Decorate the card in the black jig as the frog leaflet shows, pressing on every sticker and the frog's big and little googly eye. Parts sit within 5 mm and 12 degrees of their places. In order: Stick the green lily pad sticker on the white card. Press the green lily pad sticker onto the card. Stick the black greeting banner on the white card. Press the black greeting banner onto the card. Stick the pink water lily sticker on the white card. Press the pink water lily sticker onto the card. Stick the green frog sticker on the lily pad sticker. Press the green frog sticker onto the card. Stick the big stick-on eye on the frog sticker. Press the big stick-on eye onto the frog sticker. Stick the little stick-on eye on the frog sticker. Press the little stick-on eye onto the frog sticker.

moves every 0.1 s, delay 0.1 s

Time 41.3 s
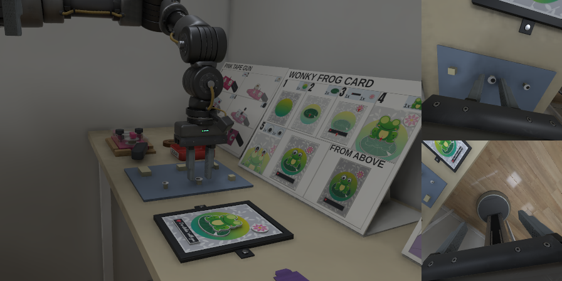C514 R425500368500600500484500401110e425417306 L493574446500600500409500459026e463477492

hold
L500499500
L500495500
L500490499500500500495
L503484491
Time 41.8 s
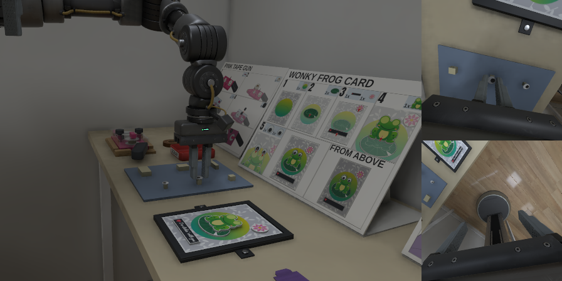C514 R425500368500600500484500401110e425417306 L493573446500600500409500459017e463477492

L506481481
L511481469
L515483459
L517488453e513493452
L517494450e511496449
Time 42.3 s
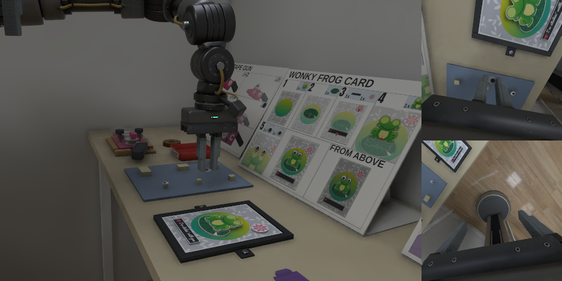C514 R425500368500600500484500401110e425417306 L498563432499600500409499459017e467472481

L517501450e509503447
L517506451e506508447
L515510458e503509453
L511514467
L508513478
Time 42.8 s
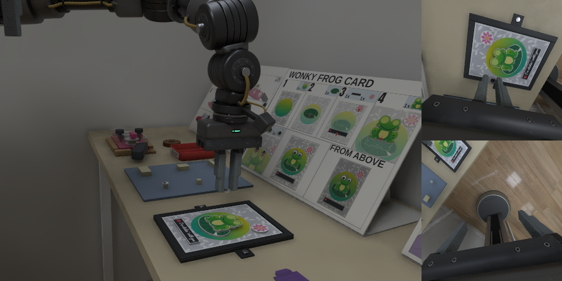C514 R425500368500600500484500401110e426417306 L507566407499600500409499459017e471474453

L505511487
L502506494
L501502498
hold
hold
L500506500
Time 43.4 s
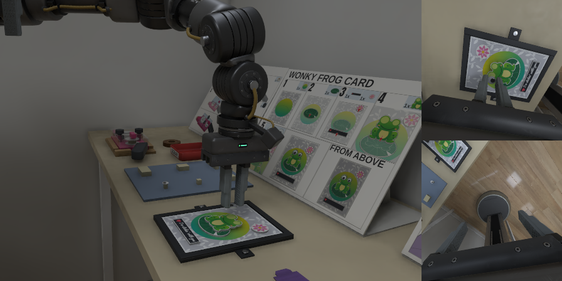C514 R425500368500600500484500401110e425417306 L509570402500600500409500459017e471478444

L500511500
L500512500
L500510500
L500506500
L500503500500500499510
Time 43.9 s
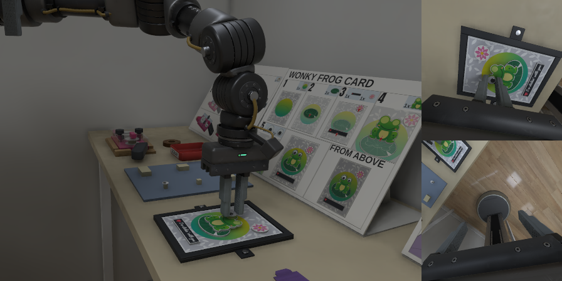C514 R425500368500600500484500401110e425417306 L509574402499600500409500459017e471481443

L500501500500500500508
hold
L500500500500500500500
L499499500
L499496500
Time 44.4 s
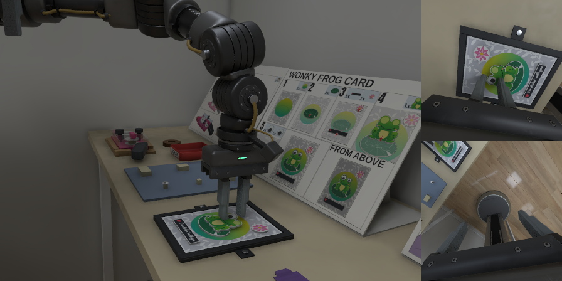C514 R425500368500600500484500401110e425417306 L509575402500600500409500459025e471482443

L500494500
L500495500
L500497501
L500498501
hold
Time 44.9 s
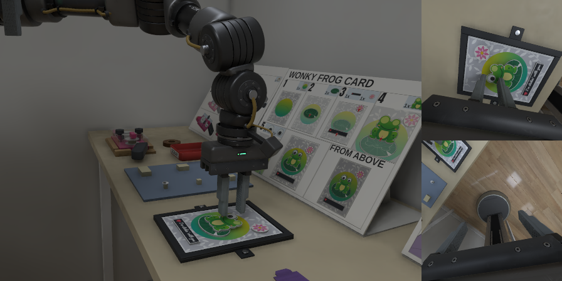C514 R425500368500600500484500401110e425417306 L509573402500600500409500459025e471481444

hold
L500500500500500500482
hold
hold
hold
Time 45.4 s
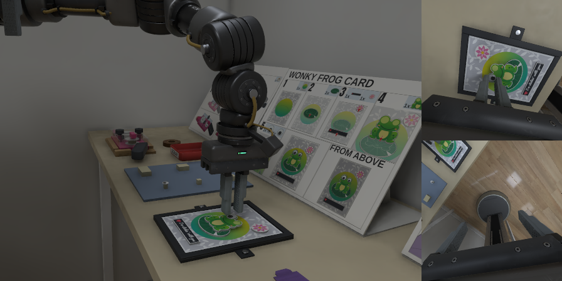C514 R425500368500600500484500401110e425417306 L509573402500600500409500459007e471480444

hold
L499502500
L499504500
L500505500
L500505500
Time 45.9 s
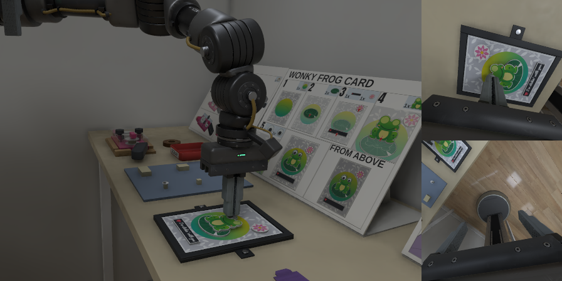C514 R425500368500600500484500401110e425417306 L509574402500600500409500459004e471481444

hold
L500504500
hold
hold
L500496500
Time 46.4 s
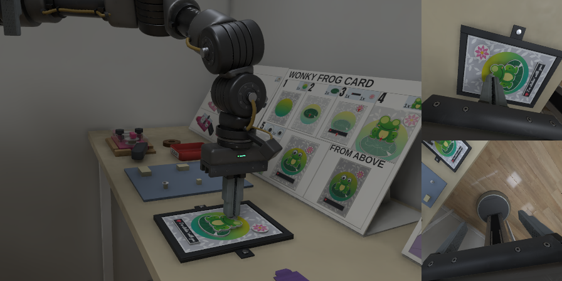C514 R425500368500600500484500401110e425417306 L509574402500600500409500459004e471481444

L499488501
L494482507
L485479515500500500526
L476480525e500480540
L470483533e497474547
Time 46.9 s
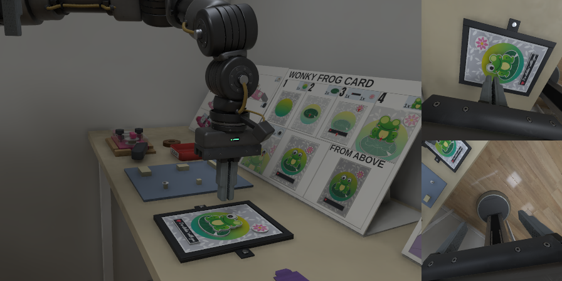C514 R425500368500600500484500401110e425417306 L505567406500600500409500459010e471477450

L464489539e495480549
L462493541e492487552
L461499541
L462505540
L468507534
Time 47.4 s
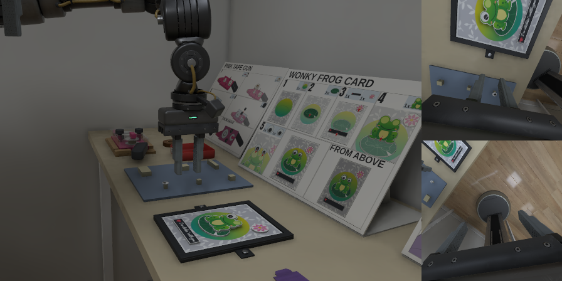C514 R425500368500600500484500401110e425418306 L485563427501600500409501459030e468469476

L474511528
L481512520
L488510512
L495505506
L498502502
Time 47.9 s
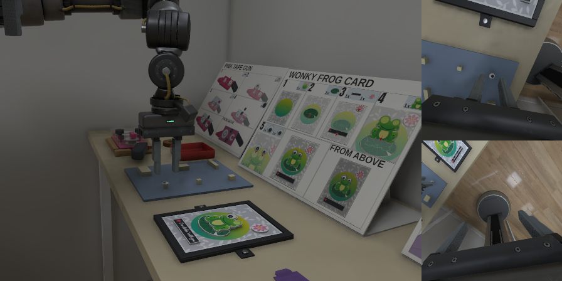C514 R425500368500600500484500401110e425418306 L474568438500600500409500459030e463472491

hold
hold
L500507500
L500513500
L500513500
L500509499
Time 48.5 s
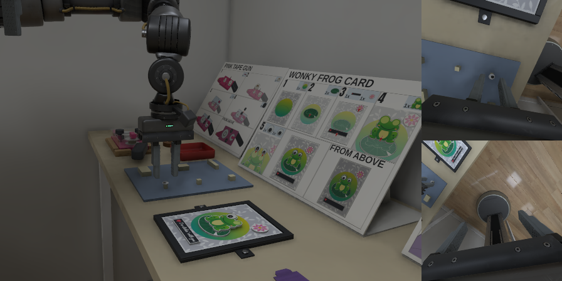C514 R425500368500600500484500401110e425418306 L474571438500600500409500459030e463475491

L500506499
hold
hold
L500500500500500500479
hold
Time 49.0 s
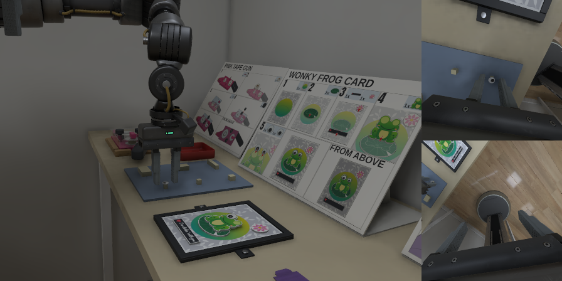C514 R425500368500600500484500401110e425418306 L474574438500600500409500459030e464477490

hold
hold
L500499500
L500495500e500493500
L501490499
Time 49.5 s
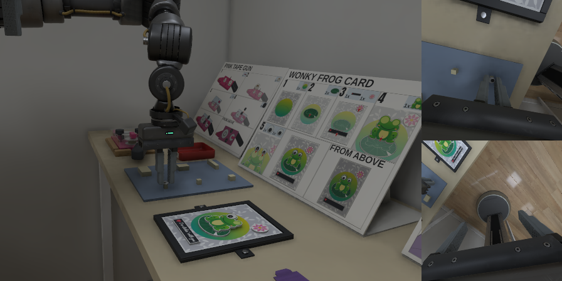C514 R425500368500600500484500401110e425418306 L474574438500600500409500459013e464477490

L505485493
L511483486
L521482476
L527484469
L530488465
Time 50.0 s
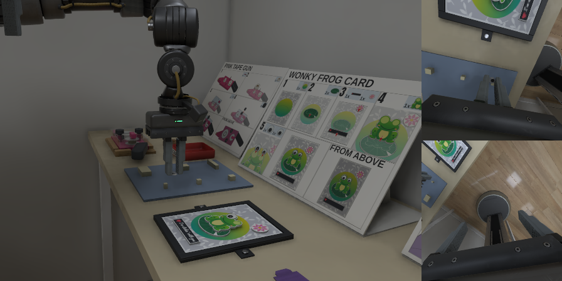C514 R425500368500600500484500401110e425417306 L481566431499600500409500459013e465471485

L532492462
L533496462e508497454
L533499461
L533504462
L532508463
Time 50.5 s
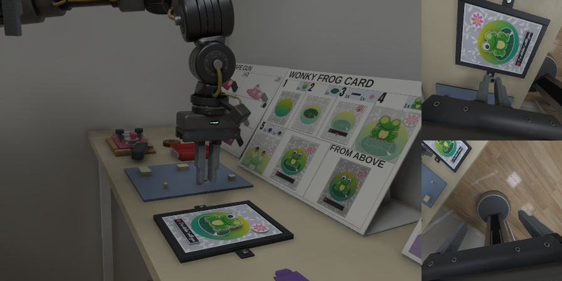C514 R425500368500600500484500401110e425417306 L498563411499600500409499459013e470469462

L528511469
L521513475
L515512483
L509510490
L505506496
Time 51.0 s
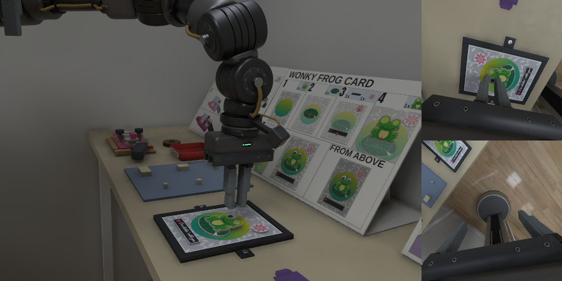C514 R425500368500600500484500401110e425417306 L511569397499600500409499459013e470476438

hold
hold
hold
L499506500
L500512500
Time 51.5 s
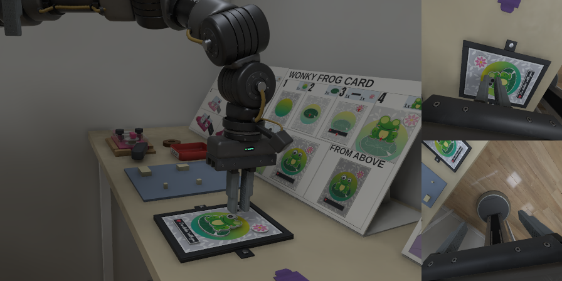C514 R425500368500600500484500401110e425417306 L511570397500600500409500459013e470478436

L500513500
L500510500
L499506500
L500502500500500500510
L500500500500500500508
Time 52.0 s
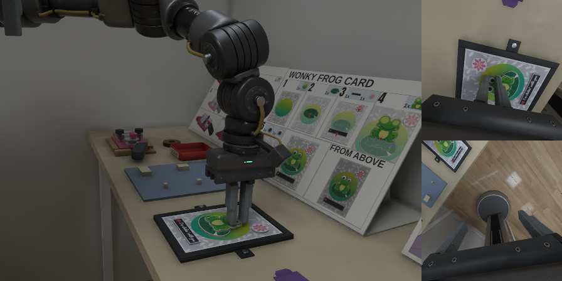C514 R425500368500600500484500401110e425418306 L511575397500600500409500459013e470482435

hold
hold
hold
L500497500
L500494500
L500495500
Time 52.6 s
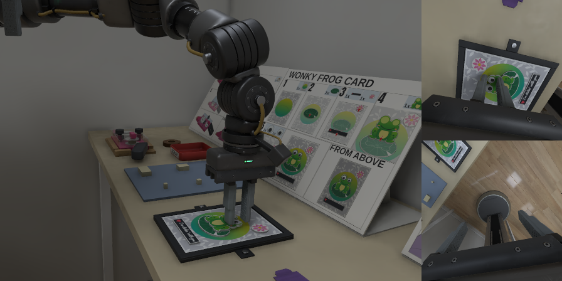C514 R425500368500600500484500401110e425418306 L511574397500600500409500459021e470482435

L499497500
hold
L500500500500500500486
hold
hold
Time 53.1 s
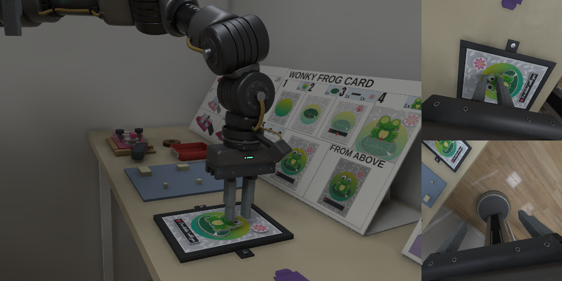C514 R425500368500600500484500401110e425418306 L511573397500600500409500459017e470480436

hold
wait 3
L500502500
L500505500
L500506500
L500504500
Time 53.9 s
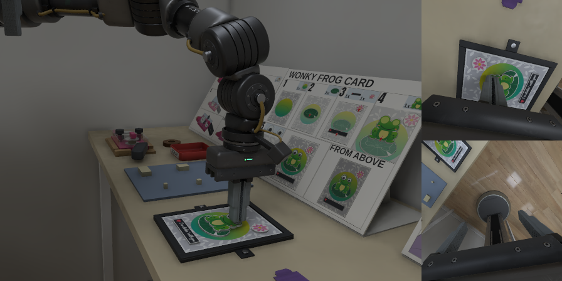C514 R425500368500600500484500401110e425418306 L511574397500600500409500459004e470481435

hold
L500504500
hold
hold
L500496500
L499488501
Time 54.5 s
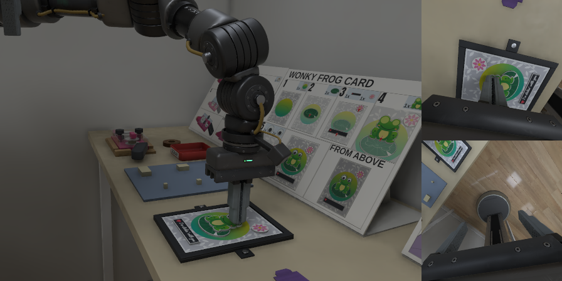C514 R425500368500600500484500401110e425418306 L511575397500600500409500459004e470482435

L497481502
L493477504500500500540e502479513
L490471506500500500540
L488467507500500500540
L489468507500500500540
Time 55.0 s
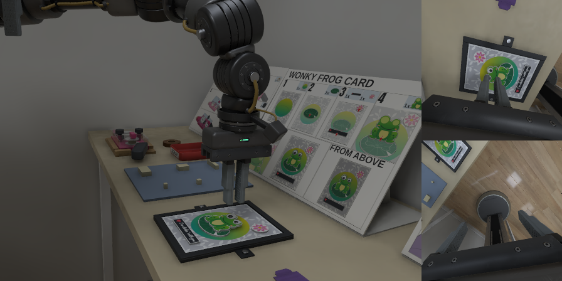C514 R425500368500600500484500401110e425418306 L508564398500600500409500459019e470473441

L490473506500500500540
L491482505500500501540e498483511
L493489504500500501540e498486508
L496496503500500500534
hold
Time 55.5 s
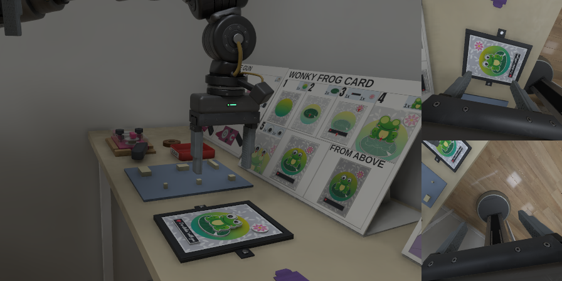C514 R425500368500600500484500401110e425418306 L503552401500600500409500459091e470463448

hold
hold
hold
hold
hold
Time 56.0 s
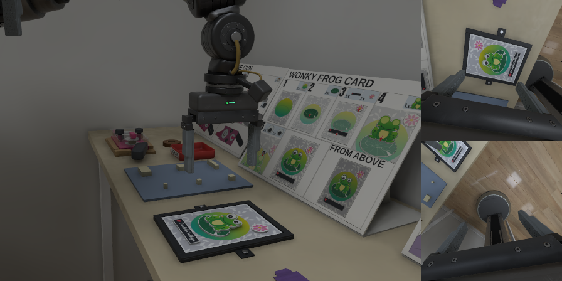C514 R425500368500600500484500401110e425417306 L503552401500600500409500459110e470463449

hold
hold
hold
hold
hold
